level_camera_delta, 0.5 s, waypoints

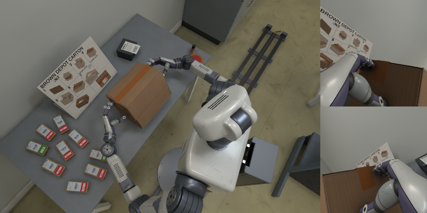R -3 1032 674, -66 11 -74, -73 -30 61, 92, tips 14 -7 124, 21 100 125, 4 100 125, -12 101 122, -28 100 105. L -195 1034 426, 57 12 81, 76 30 -58, 86, tips 12 4 125, 20 -96 126, 4 -98 125, -13 -101 122, -28 -101 104. Base. Camera 1227, 3 92 40, 100 -3 0

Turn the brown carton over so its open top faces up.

R499511496444498443499t504501501i500499500m500500500r500500500l500500500 L508508503460498431503t503501500i500496500m500498500r500500500l500499499 B500500500
